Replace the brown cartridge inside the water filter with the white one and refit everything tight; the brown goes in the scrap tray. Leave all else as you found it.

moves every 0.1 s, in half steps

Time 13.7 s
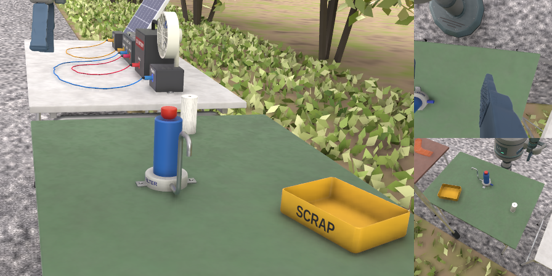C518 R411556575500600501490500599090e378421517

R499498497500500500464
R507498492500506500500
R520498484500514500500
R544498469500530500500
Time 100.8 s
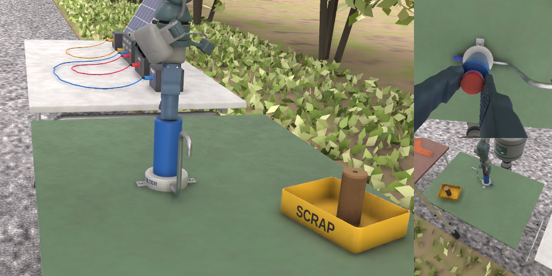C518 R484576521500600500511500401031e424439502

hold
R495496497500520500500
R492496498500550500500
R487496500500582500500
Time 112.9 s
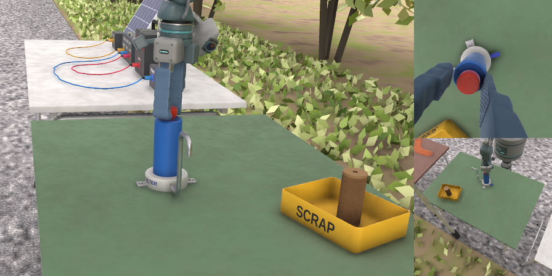C518 R485576530500600500531500595047e424441506

R476498498500378500500
R476498494502380501500
R478498490502380501500
R481498485502378501500
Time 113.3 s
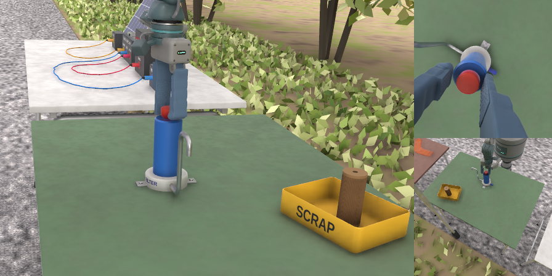C518 R480577529500600500438500578047e422439506

R483498482502378501500
R486498479500378500500
R492496477500378500500
R497496476500378500500
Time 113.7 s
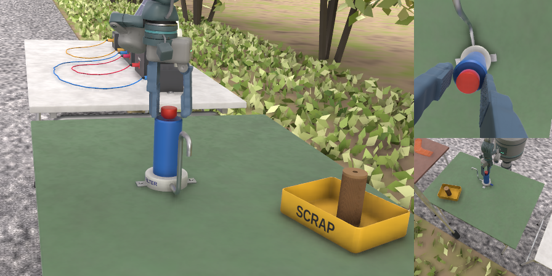C518 R478576525501600500400501501047e421438504

R502498476502378501500
R505498478502378501500
R511498479500378500500
R516496483500378500500
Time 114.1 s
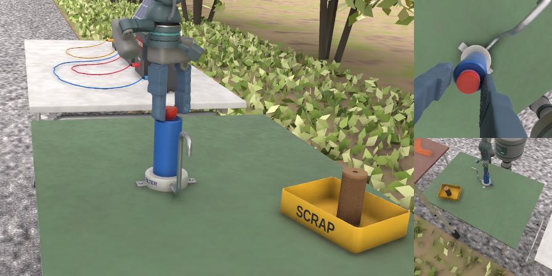C518 R480576521500600501428501431047e422438502

R517498489500378500500
R516498495500390500500
R514498503501408498474
R508498507501438498500
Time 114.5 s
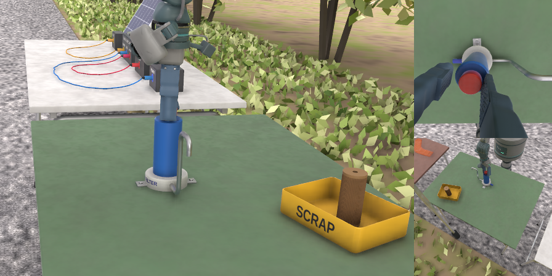C518 R484576520500600500499500400047e424439501

R501498503498472499500
hold
hold
hold
R494496499500532500500
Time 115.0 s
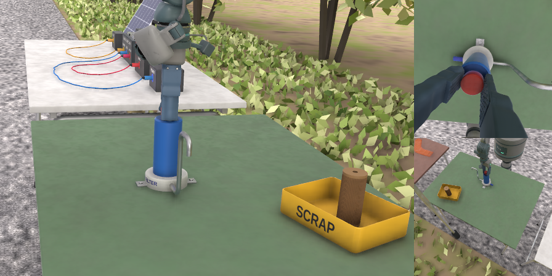C518 R484577521500600500511500401031e424440502

R489496499500564500500
R486496501500594500500
R484496505498612499500
R485496508498620499500
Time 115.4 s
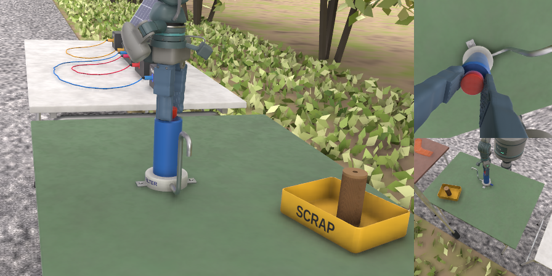C518 R482577521500600500461500408031e423439502

R485496510499620502500
R489496512501622503500
R492496514502622501500
R495496513502622501500
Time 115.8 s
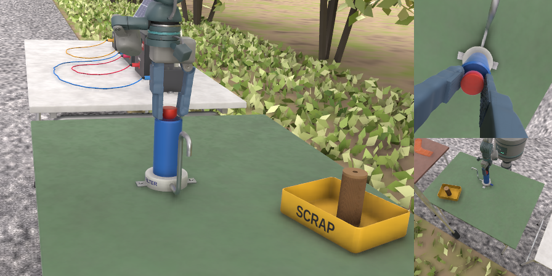C518 R480577524501600500402501483031e422438504

R499496515502622501500
R502496513500622500500
R505496512500622500500
R509496509500622500500
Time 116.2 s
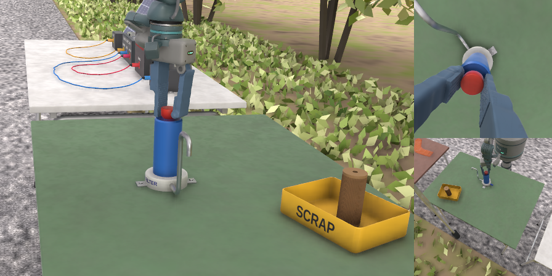C518 R481577527500600499417501556031e422439505

R510496507500622500500
R512496504500622500500
R513496500501622498500
R514496496499622497500
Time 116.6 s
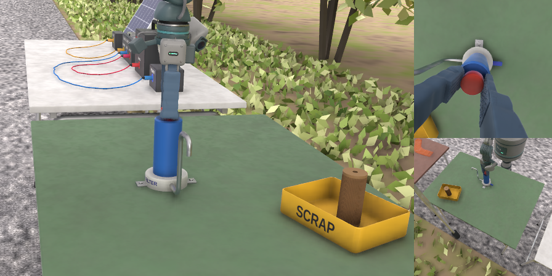C518 R484577529500600500503500600031e424441506

R513496493498622499500
R512496491498624499500
R508496489498620499500
R496498498500480500500
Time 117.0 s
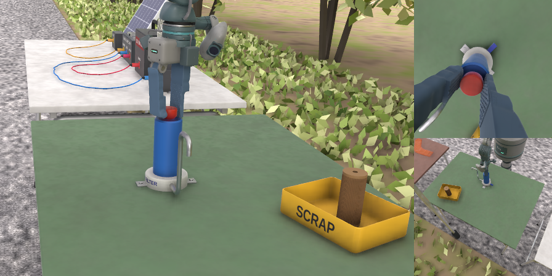C518 R487577528500600500578500563032e425442505

R492498502
hold
hold
hold
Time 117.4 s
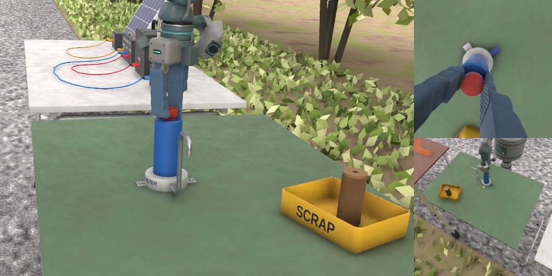C518 R486577528500600500556500583031e425442506

R502496496500516500500
R504496493500534500500
R505496491500542500500
R505496491498544499500
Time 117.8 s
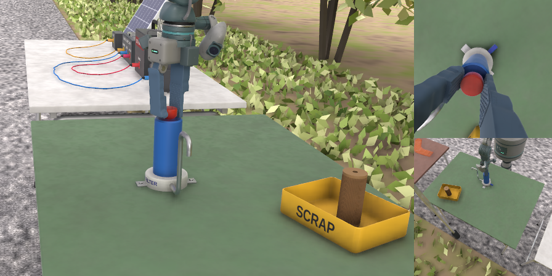C518 R486577528499600500570500571031e425442505

R503496490498546499500
R502496492500548500500
R502494492500548500500
R500494491500548500500
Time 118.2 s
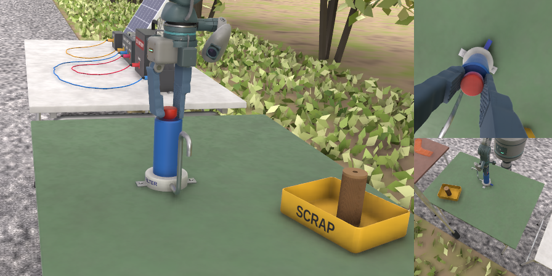C518 R487577527500600500589500546030e426442505

R500494491500548500500
R500494491500546500500
R500494491500532500500
hold
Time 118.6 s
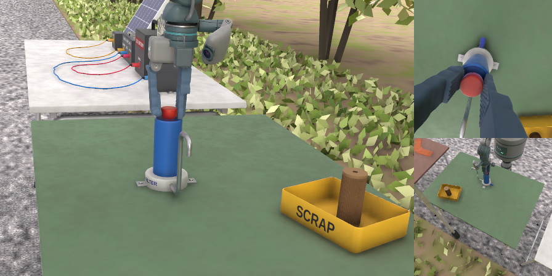C518 R488577526500600500598500521031e426442504

hold
hold
R499498497500500500500
hold
hold
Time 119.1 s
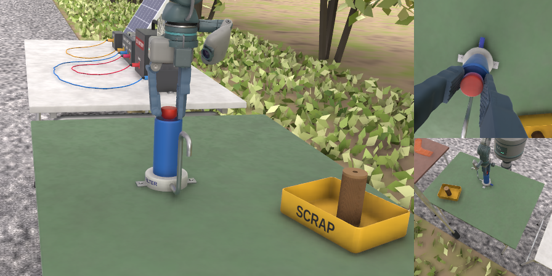C518 R488577526500600500598500519031e426442504

hold
R498498499
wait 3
R498498499500500500521
hold
hold
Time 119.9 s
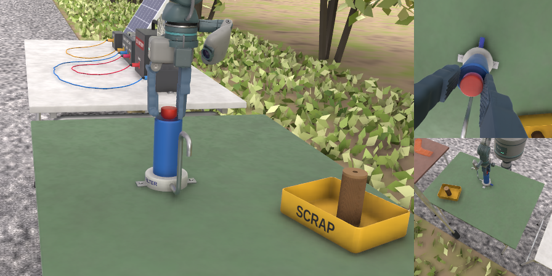C518 R488577526500600500598500519047e426442504

hold
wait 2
R499494497
R502484496500502500500
R503468495501504498500
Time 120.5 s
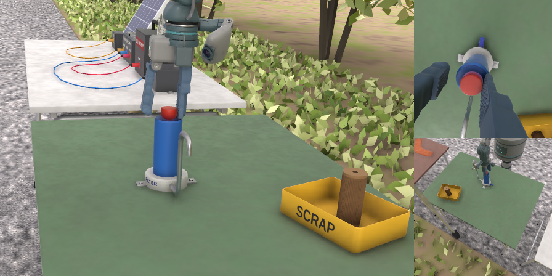C518 R488576526499600500598501519052e425442504

R491442491
R474426486
R455424482
R445438479
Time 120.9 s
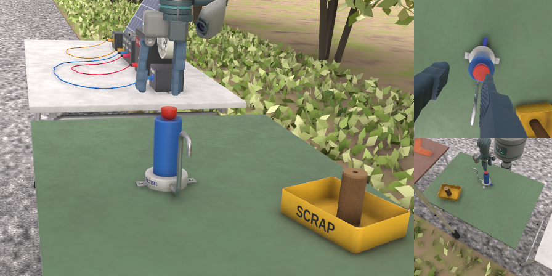C518 R484563524501600501598499518052e416433501

R455456482
R472474489499500502500
R487488495
hold
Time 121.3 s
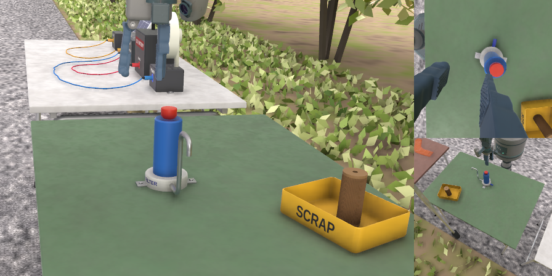C518 R477556522500600500598500518052e409428498

hold
hold
hold
hold
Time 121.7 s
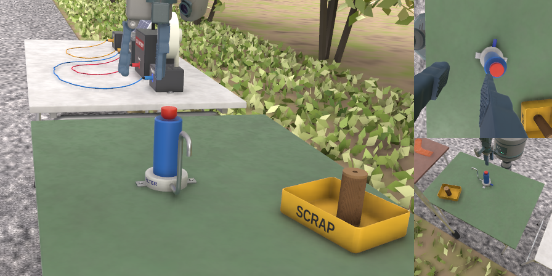C518 R477556522500600500598500518052e409428498

hold
hold
hold
hold
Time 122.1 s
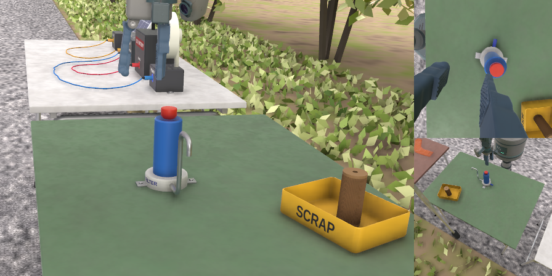C518 R477556522500600500598500518052e409428498

done
